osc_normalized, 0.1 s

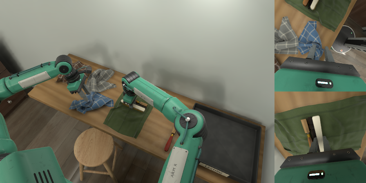R 635 86 33, 0 -1 -100, -100 -2 0, 19. L 528 299 122, 1 -35 -94, -94 -33 11, 31. Base. Camera 133 -191 927, 53 26 -80, 44 -90 0

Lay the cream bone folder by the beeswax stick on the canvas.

[0.000, 0.005, -0.002, 0.000, 0.000, 0.000, 0.67, 0.000, 0.000, 0.000, 0.000, 0.000, 0.000, 0.43, 0.000, 0.000, 0.000]
